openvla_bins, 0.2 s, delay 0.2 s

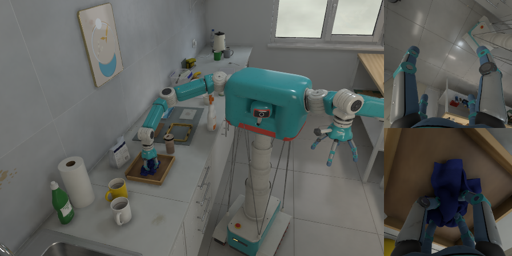R -228 214 1539, 5 85 53, 88 21 -42, 22, tips 0 -17 124, 28 0 123, 0 18 124, -23 0 124. L 530 93 1030, 5 85 53, -82 -27 51, 126, tips 0 73 123, 73 0 123, 0 -73 123, -73 0 123. Base. Camera 1852, -5 -85 -53

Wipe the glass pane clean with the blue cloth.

128 128 128 128 128 128 4 128 130 127 127 128 128 128 126 128 129 128 128 128 128 128 128 128 128 255 128 128 128 128 128 128 128 128 128 128 128 128 128 128 128
